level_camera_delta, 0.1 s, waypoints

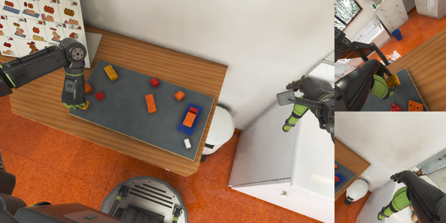R 309 499 207, 0 100 0, 32 0 95, 96, tips 15 -12 123, 21 106 124, 4 106 125, -13 107 122, -28 104 102. L -342 751 329, 0 100 1, 27 -1 96, 15, tips 15 -25 124, 15 -66 125, 6 -44 68, -10 -40 60, -21 -40 54. Base. Camera 1563, 0 93 36, 100 0 0

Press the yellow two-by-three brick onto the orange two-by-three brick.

R501500500 L499496501500499500485t501483495i502516496m500500497r500499497l500499498 B501499500
